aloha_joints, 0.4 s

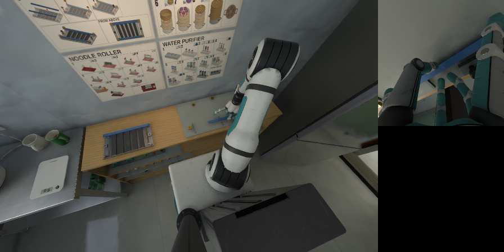R joints 38 38 110 4 33 139, 451 -292 844, 0 4 -100, -100 0 0, 28, tips 0 -22 147, 111 -36 131, 13 18 147, -13 18 147, -113 -37 129. Torso joints 701. Base. Camera 7 164 1631, 49 -15 -86, -30 -96 0
[0.659, 0.668, 1.926, 0.061, 0.572, 2.431, 0.18, 0.000, -0.022, 0.147, 0.111, -0.036, 0.131, 0.013, 0.018, 0.147, -0.013, 0.018, 0.147, -0.113, -0.037, 0.129, 0.701, 0.000, 0.000, 0.000]

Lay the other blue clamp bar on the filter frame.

[0.658, 0.713, 1.921, 0.060, 0.527, 2.431, 0.18, 0.000, -0.022, 0.147, 0.114, -0.037, 0.128, 0.013, 0.018, 0.147, -0.013, 0.018, 0.147, -0.112, -0.037, 0.129, 0.701, 0.000, 0.000, 0.000]
